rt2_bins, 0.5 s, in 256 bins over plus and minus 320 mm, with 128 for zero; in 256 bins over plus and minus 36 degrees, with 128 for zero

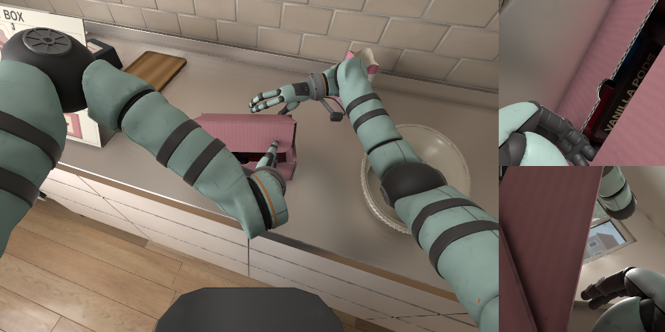R 570 -45 90, 10 67 -74, -38 71 59, 80, tips 17 -6 105, 18 87 105, 3 87 105. L 426 -50 104, 95 -30 -3, 3 0 100, 19, tips 10 -17 104, 18 -50 105, 6 -47 102. Base. Head 0 49. Camera 124 0 489, 57 0 -82, 0 -100 0

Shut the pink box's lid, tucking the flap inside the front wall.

0 127 128 127 115 121 141 0 126 127 127 128 128 128 128 128 128 127 128 121 131 204 129 108 129 133 128 128 122 128 126 120 128 128 128 128 128 128
